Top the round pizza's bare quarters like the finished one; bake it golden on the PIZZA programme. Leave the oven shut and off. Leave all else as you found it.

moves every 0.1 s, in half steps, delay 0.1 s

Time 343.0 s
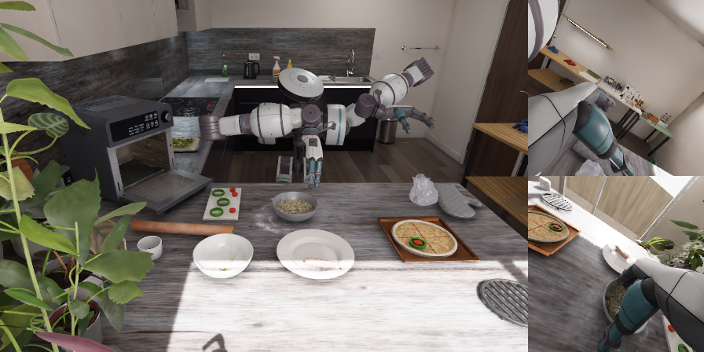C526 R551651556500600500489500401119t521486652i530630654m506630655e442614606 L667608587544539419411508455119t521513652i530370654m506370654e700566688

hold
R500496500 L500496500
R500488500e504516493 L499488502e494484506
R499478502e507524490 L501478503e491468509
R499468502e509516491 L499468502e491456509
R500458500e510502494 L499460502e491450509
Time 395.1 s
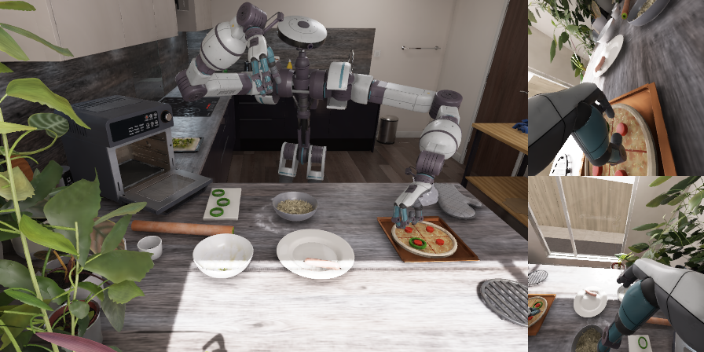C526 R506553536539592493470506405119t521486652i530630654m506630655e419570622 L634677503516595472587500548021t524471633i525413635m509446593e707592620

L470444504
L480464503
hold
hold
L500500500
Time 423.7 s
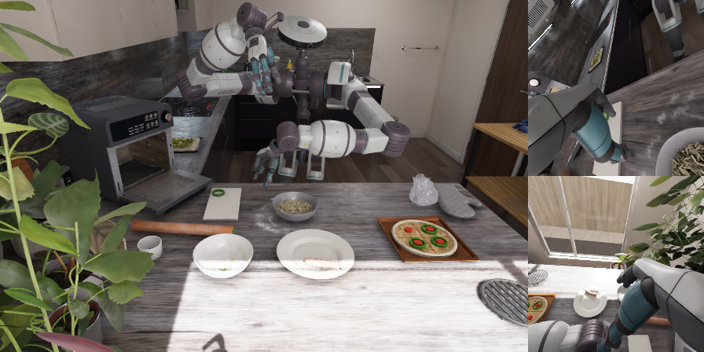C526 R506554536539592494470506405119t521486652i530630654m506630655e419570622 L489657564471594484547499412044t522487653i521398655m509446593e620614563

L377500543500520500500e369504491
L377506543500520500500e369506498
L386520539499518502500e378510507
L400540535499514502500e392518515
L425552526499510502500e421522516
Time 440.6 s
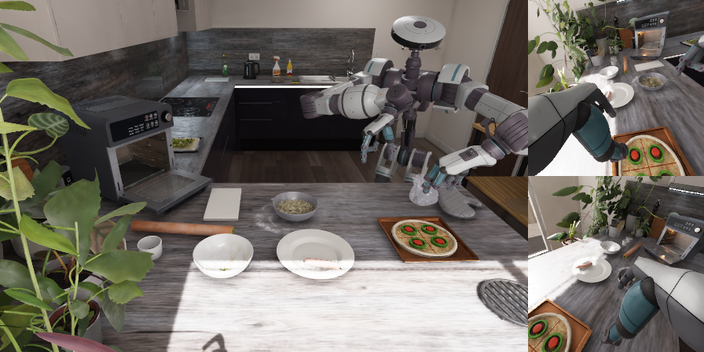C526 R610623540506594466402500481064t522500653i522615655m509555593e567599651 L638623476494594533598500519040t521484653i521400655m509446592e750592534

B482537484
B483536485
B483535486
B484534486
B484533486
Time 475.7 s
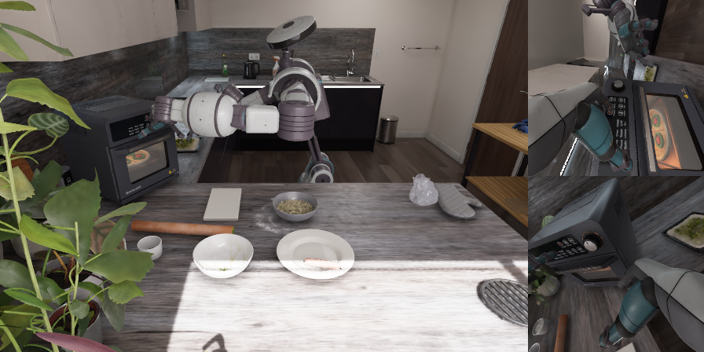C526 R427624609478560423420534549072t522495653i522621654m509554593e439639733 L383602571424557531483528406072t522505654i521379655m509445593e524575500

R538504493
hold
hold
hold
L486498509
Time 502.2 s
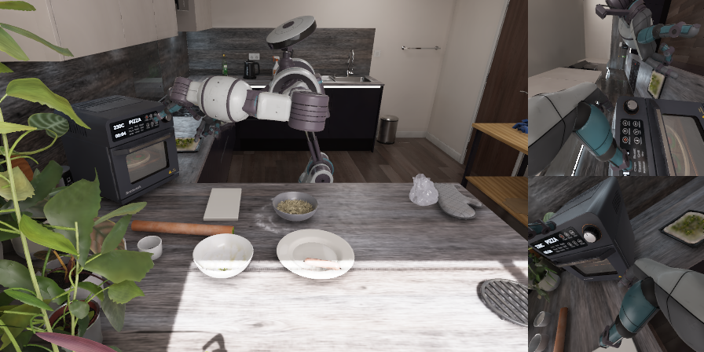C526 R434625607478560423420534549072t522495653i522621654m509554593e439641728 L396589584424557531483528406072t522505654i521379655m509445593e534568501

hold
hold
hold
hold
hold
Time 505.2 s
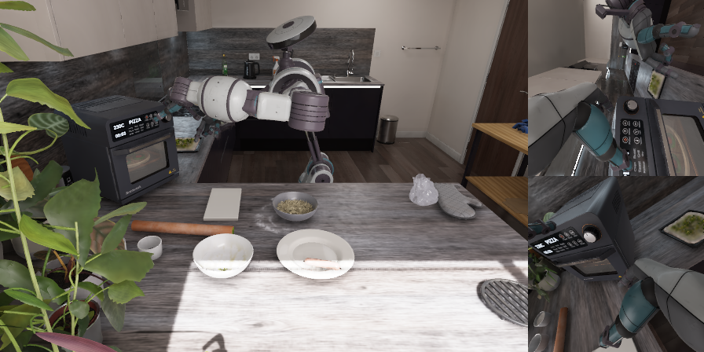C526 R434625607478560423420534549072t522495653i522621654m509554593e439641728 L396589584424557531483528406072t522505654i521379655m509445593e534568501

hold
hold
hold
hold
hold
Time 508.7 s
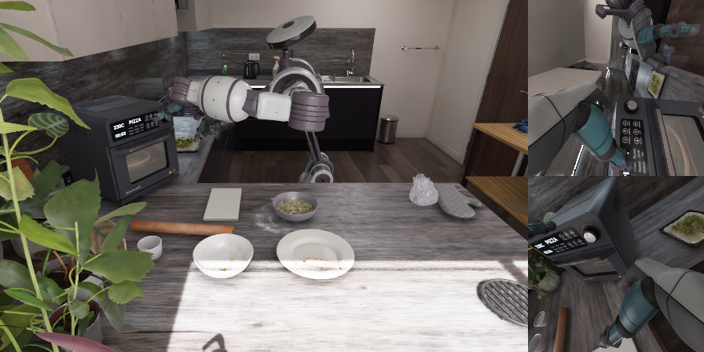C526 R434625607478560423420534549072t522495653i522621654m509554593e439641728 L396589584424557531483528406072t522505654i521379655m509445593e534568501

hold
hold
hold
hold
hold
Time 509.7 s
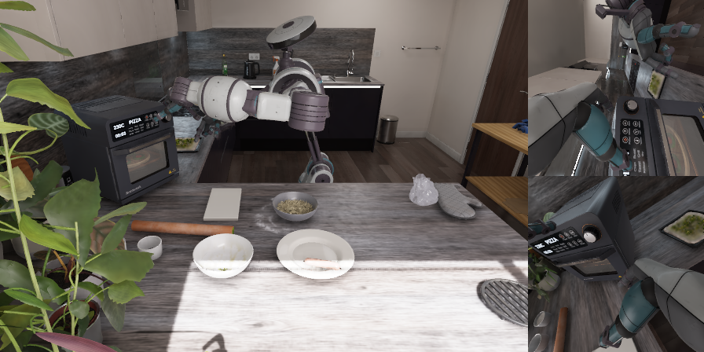C526 R434625607478560423420534549072t522495653i522621654m509554593e439641728 L396589584424557531483528406072t522505654i521379655m509445593e534568501

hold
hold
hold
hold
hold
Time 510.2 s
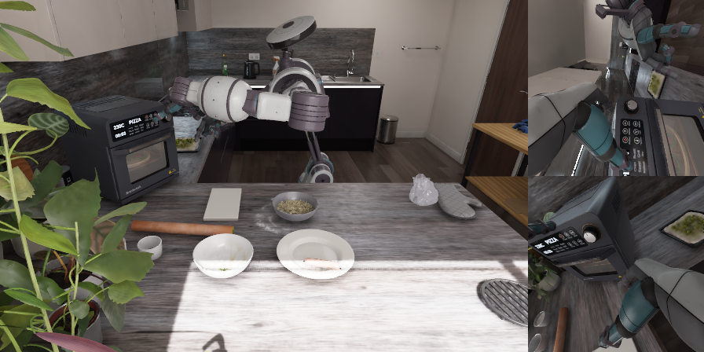C526 R434625607478560423420534549072t522495653i522621654m509554593e439641728 L396589584424557531483528406072t522505654i521379655m509445593e534568501

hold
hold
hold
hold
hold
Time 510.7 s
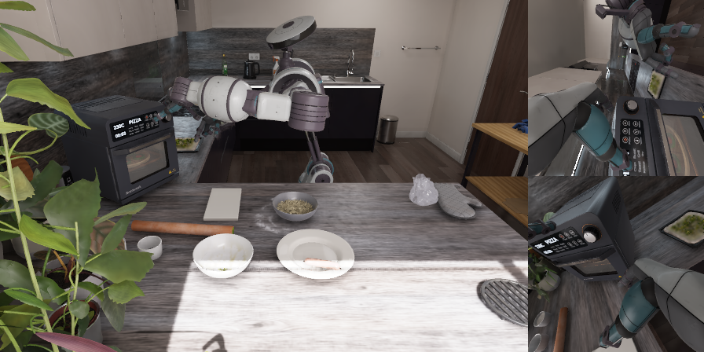C526 R434625607478560423420534549072t522495653i522621654m509554593e439641728 L396589584424557531483528406072t522505654i521379655m509445593e534568501

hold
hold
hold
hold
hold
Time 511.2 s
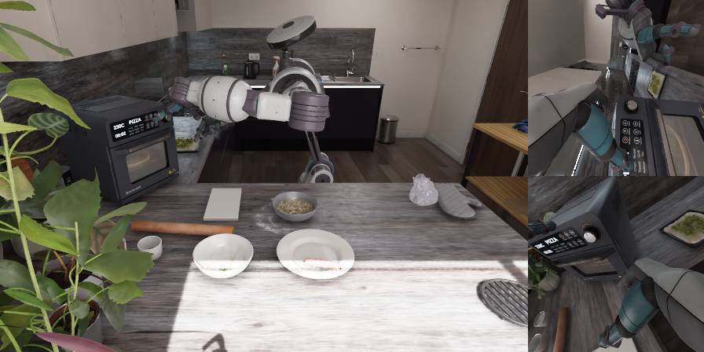C526 R434625607478560423420534549072t522495653i522621654m509554593e439641728 L396589584424557531483528406072t522505654i521379655m509445593e534568501

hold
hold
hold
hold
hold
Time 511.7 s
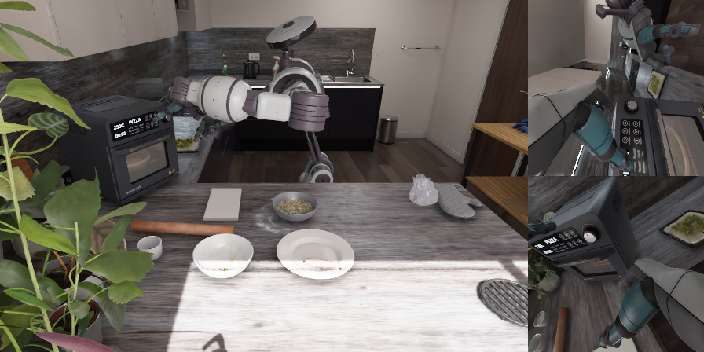C526 R434625607478560423420534549072t522495653i522621654m509554593e439641728 L396589584424557531483528406072t522505654i521379655m509445593e534568501

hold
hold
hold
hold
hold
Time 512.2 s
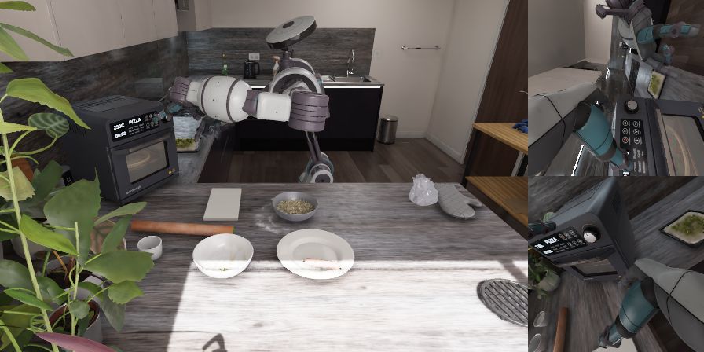C526 R434625607478560423420534549072t522495653i522621654m509554593e439641728 L396589584424557531483528406072t522505654i521379655m509445593e534568501

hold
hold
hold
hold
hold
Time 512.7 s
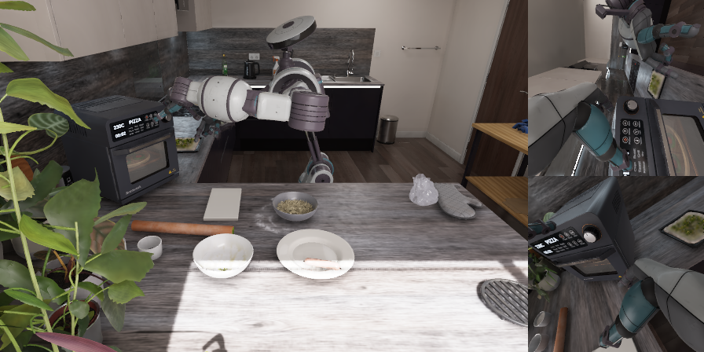C526 R434625607478560423420534549072t522495653i522621654m509554593e439641728 L396589584424557531483528406072t522505654i521379655m509445593e534568501

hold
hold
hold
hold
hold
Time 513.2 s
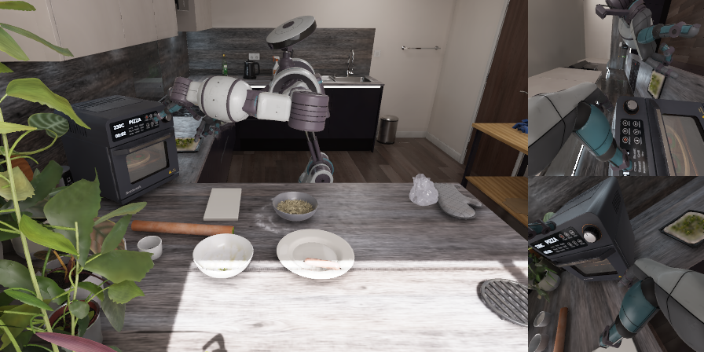C526 R434625607478560423420534549072t522495653i522621654m509554593e439641728 L396589584424557531483528406072t522505654i521379655m509445593e534568501

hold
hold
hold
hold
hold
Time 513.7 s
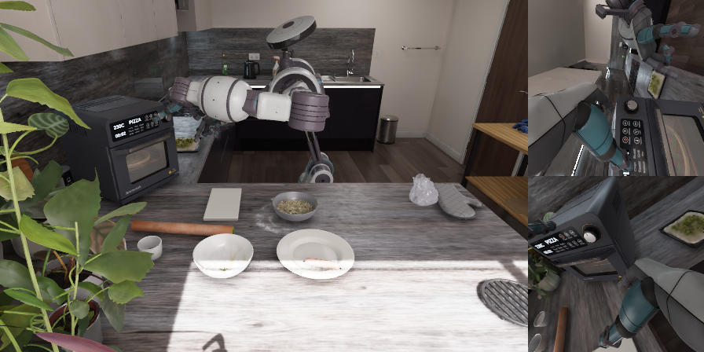C526 R434625607478560423420534549072t522495653i522621654m509554593e439641728 L396589584424557531483528406072t522505654i521379655m509445593e534568501

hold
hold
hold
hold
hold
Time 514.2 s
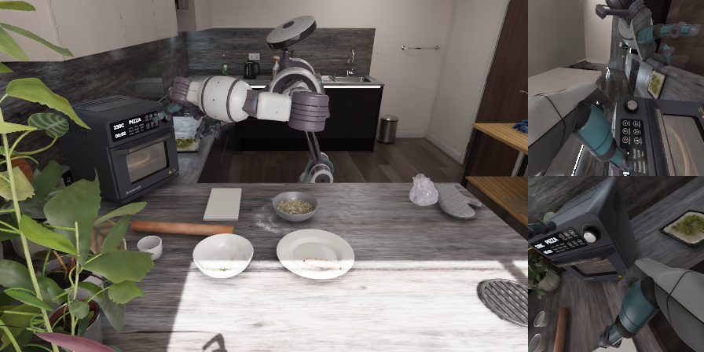C526 R434625607478560423420534549072t522495653i522621654m509554593e439641728 L396589584424557531483528406072t522505654i521379655m509445593e534568501

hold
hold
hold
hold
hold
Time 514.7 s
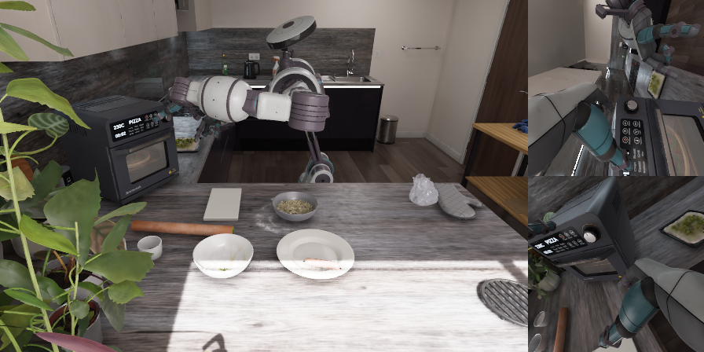C526 R434625607478560423420534549072t522495653i522621654m509554593e439641728 L396589584424557531483528406072t522505654i521379655m509445593e534568501

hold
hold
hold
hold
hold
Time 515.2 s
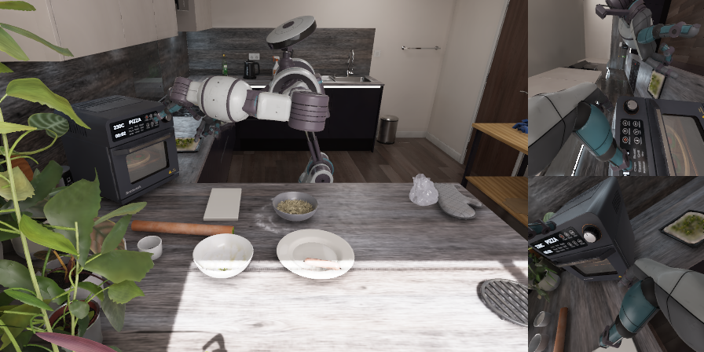C526 R434625607478560423420534549072t522495653i522621654m509554593e439641728 L396589584424557531483528406072t522505654i521379655m509445593e534568501

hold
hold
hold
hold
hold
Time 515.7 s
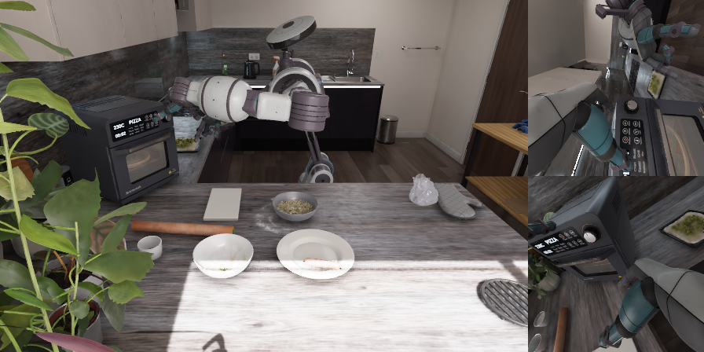C526 R434625607478560423420534549072t522495653i522621654m509554593e439641728 L396589584424557531483528406072t522505654i521379655m509445593e534568501

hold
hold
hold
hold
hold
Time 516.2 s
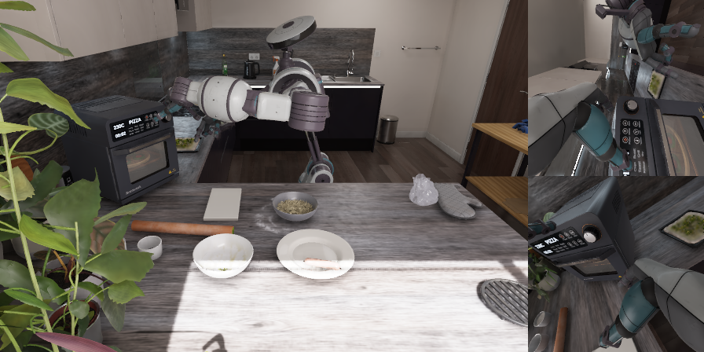C526 R434625607478560423420534549072t522495653i522621654m509554593e439641728 L396589584424557531483528406072t522505654i521379655m509445593e534568501

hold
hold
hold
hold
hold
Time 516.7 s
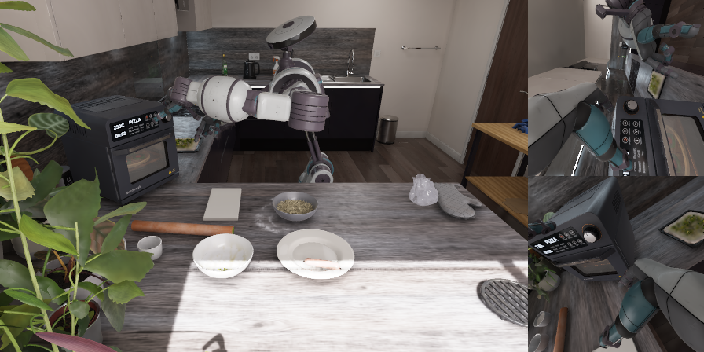C526 R434625607478560423420534549072t522495653i522621654m509554593e439641728 L396589584424557531483528406072t522505654i521379655m509445593e534568501

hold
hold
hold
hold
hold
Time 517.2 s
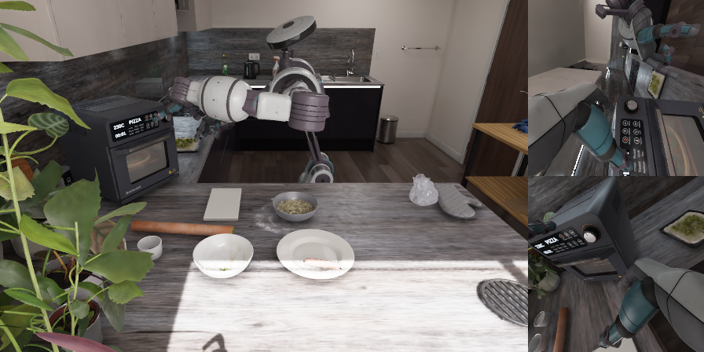C526 R434625607478560423420534549072t522495653i522621654m509554593e439641728 L396589584424557531483528406072t522505654i521379655m509445593e534568501

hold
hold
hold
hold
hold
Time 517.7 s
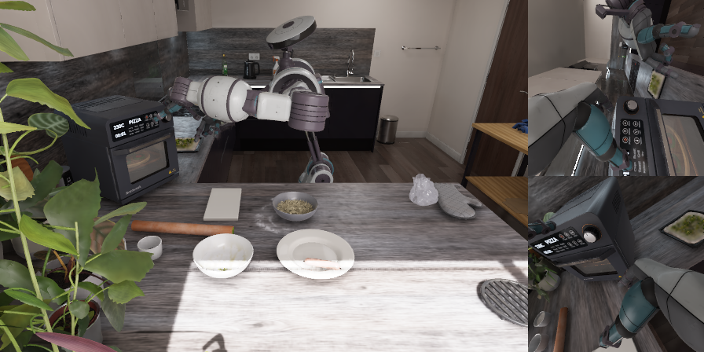C526 R434625607478560423420534549072t522495653i522621654m509554593e439641728 L396589584424557531483528406072t522505654i521379655m509445593e534568501

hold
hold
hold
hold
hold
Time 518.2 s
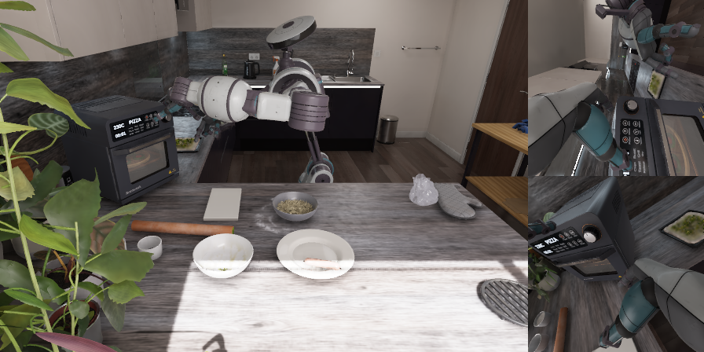C526 R434625607478560423420534549072t522495653i522621654m509554593e439641728 L396589584424557531483528406072t522505654i521379655m509445593e534568501

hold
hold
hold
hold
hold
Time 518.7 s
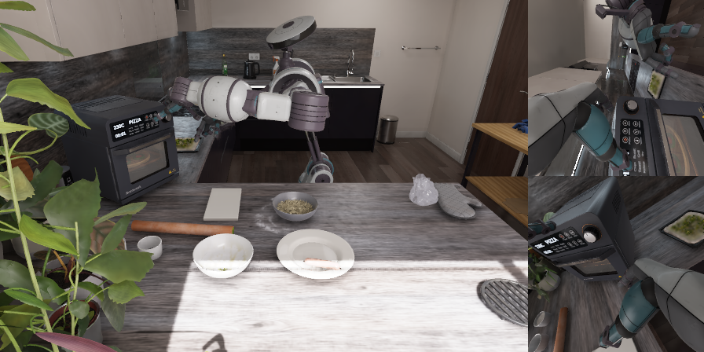C526 R434625607478560423420534549072t522495653i522621654m509554593e439641728 L396589584424557531483528406072t522505654i521379655m509445593e534568501

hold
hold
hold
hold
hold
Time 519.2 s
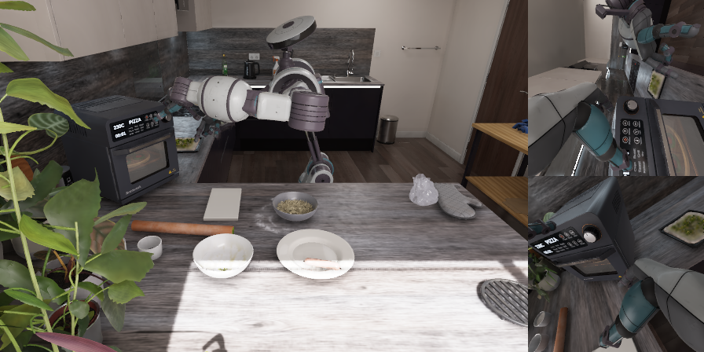C526 R434625607478560423420534549072t522495653i522621654m509554593e439641728 L396589584424557531483528406072t522505654i521379655m509445593e534568501

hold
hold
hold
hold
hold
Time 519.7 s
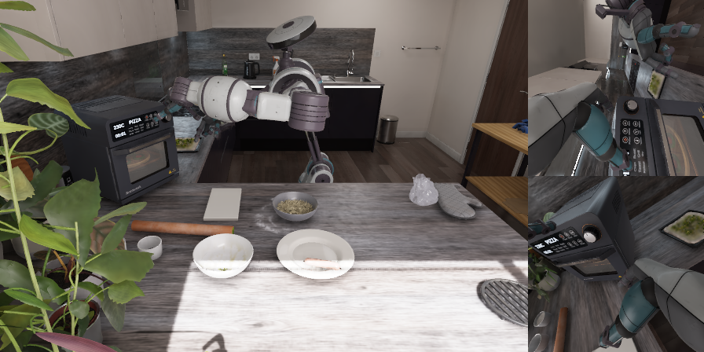C526 R434625607478560423420534549072t522495653i522621654m509554593e439641728 L396589584424557531483528406072t522505654i521379655m509445593e534568501

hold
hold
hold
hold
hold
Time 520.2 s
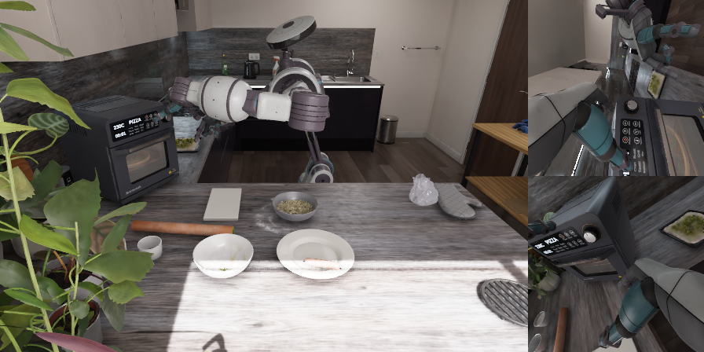C526 R434625607478560423420534549072t522495653i522621654m509554593e439641728 L396589584424557531483528406072t522505654i521379655m509445593e534568501

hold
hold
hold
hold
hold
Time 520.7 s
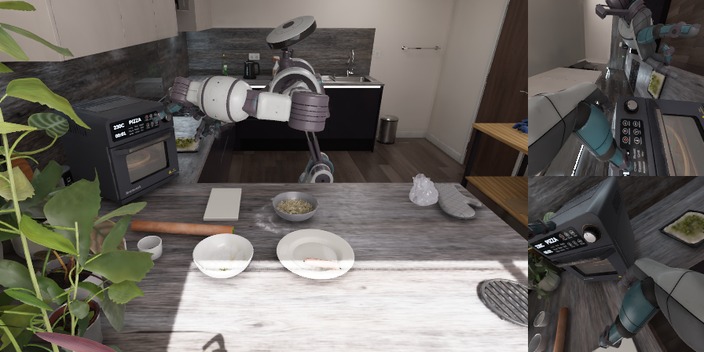C526 R434625607478560423420534549072t522495653i522621654m509554593e439641728 L396589584424557531483528406072t522505654i521379655m509445593e534568501

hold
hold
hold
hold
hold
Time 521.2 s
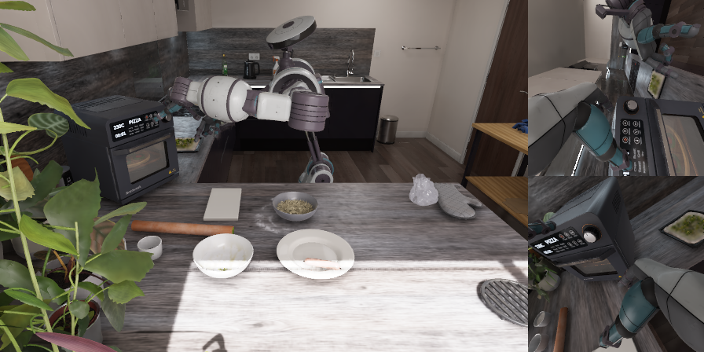C526 R434625607478560423420534549072t522495653i522621654m509554593e439641728 L396589584424557531483528406072t522505654i521379655m509445593e534568501

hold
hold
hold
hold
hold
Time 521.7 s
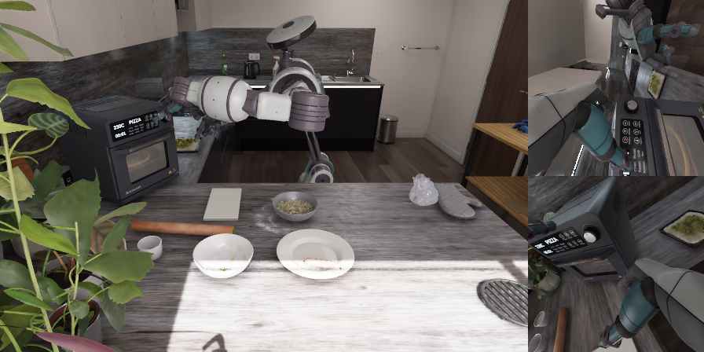C526 R434625607478560423420534549072t522495653i522621654m509554593e439641728 L396589584424557531483528406072t522505654i521379655m509445593e534568501

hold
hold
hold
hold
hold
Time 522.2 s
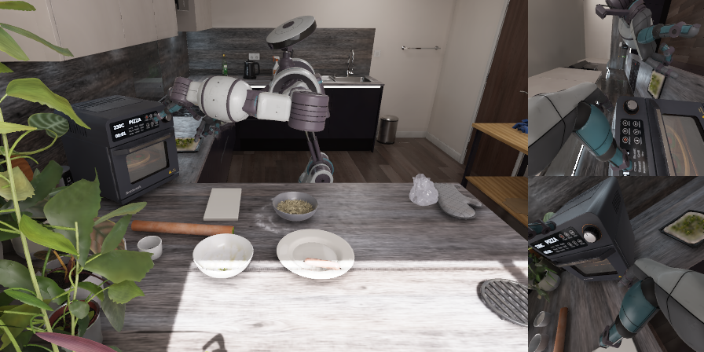C526 R434625607478560423420534549072t522495653i522621654m509554593e439641728 L396589584424557531483528406072t522505654i521379655m509445593e534568501

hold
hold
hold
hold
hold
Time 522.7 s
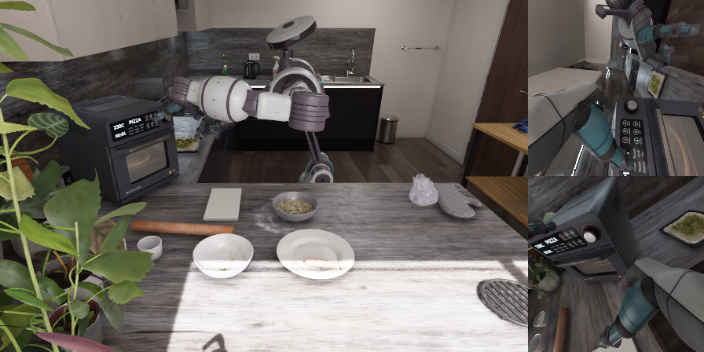C526 R434625607478560423420534549072t522495653i522621654m509554593e439641728 L396589584424557531483528406072t522505654i521379655m509445593e534568501

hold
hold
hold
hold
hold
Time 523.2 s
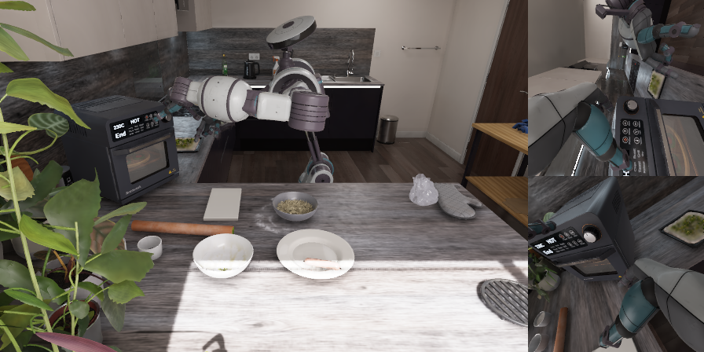C526 R434625607478560423420534549072t522495653i522621654m509554593e439641728 L396589584424557531483528406072t522505654i521379655m509445593e534568501

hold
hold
L485510490
L470522479
L458532473
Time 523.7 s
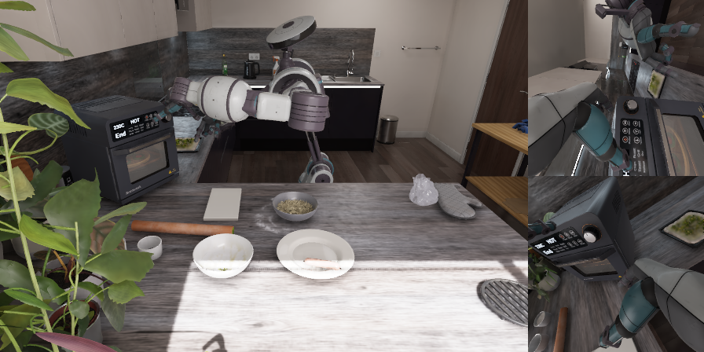C526 R434625608478560423420534549072t522495653i522621654m509554593e440641728 L394590583424557531483528406072t522505654i521379655m509445593e531569500

L455534469
L455534469
L457532470
L461530475
L465524481
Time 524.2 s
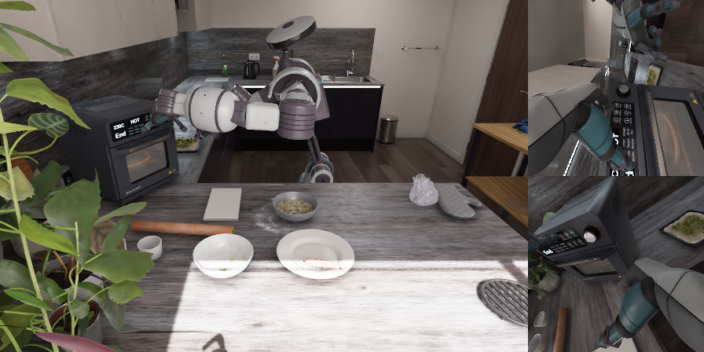C526 R434625607478560423420534549072t522495653i522621654m509554593e439640728 L383599575424557531483529406072t522505654i521379655m509445593e522575500

L467514498
L468504512
L479500514
L495498504
L510500494
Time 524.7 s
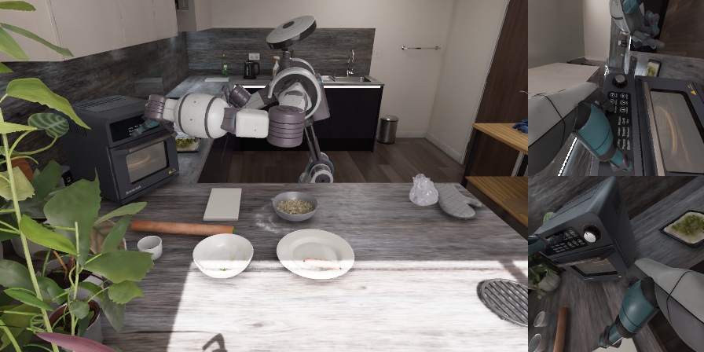C526 R434625607478560423420534549072t522495653i522621654m509554593e439640727 L376601575424557532482529406072t522505654i522380655m509445593e516580501

L523502487
L520500488
hold
hold
hold
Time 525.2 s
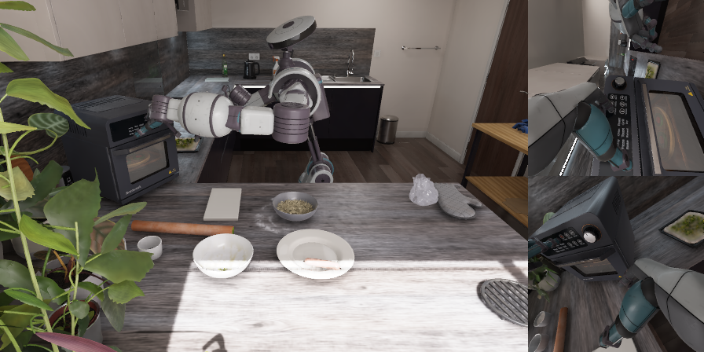C526 R434625607478560423420534549072t522495653i522621654m509554593e440641728 L379601573424557531483528406072t522505654i521379655m509445593e521577501

L513502480
L529500459
L540498447
L540500447
L538500446e548490499
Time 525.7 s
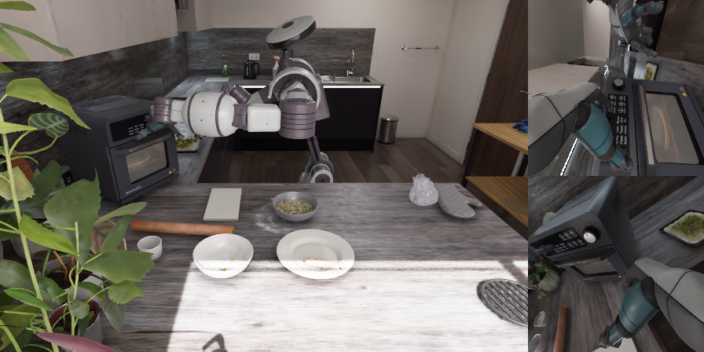C526 R434625607479560423420534549072t522495653i522621654m509554593e439641728 L385601565424557531483528406072t522505654i521379655m509445593e530571500

L537502443e548504499
L538502441e548514499
L539502444e543512500
L536500449e536508501
L526502464e527508501
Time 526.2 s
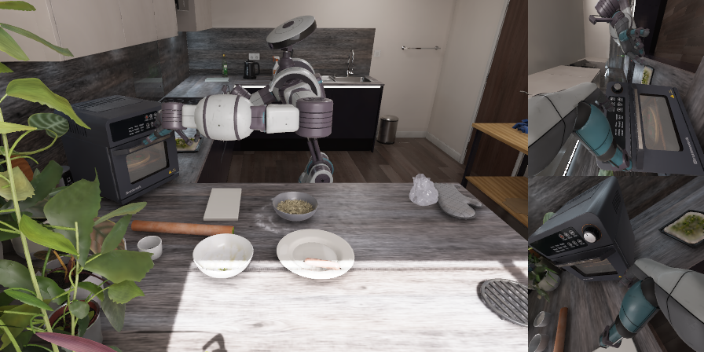C526 R434625607479560423420534549072t522495653i522621654m509554593e440641728 L396602550424557531483528406072t522505654i521379655m509445593e541573500

hold
L501502498
hold
hold
hold
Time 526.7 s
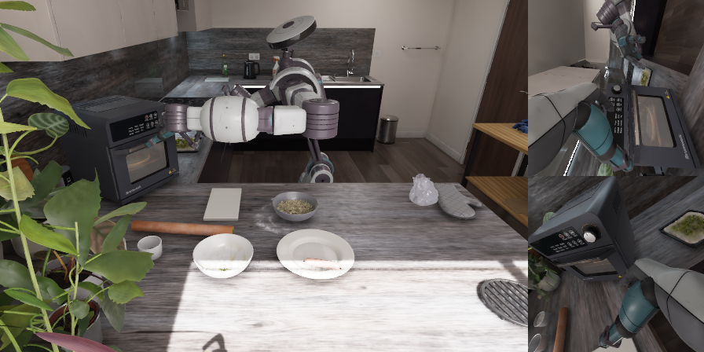C526 R434625607478560423420534549072t522495653i522621654m509554593e440640728 L398602547424557531483528406072t522505654i521379655m509445593e543573500

hold
hold
hold
hold
hold
